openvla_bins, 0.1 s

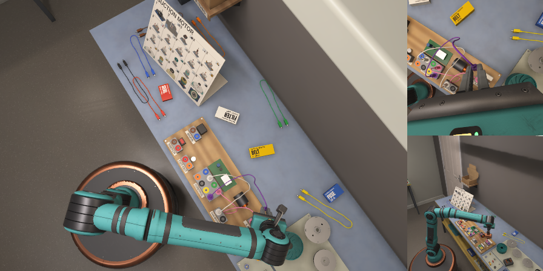R 230 282 1044, 11 -21 97, 97 22 -6, 11. Base. Camera 1268, -1 -23 -97

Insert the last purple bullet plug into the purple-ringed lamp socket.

126 143 133 136 138 151 0 128 128 128
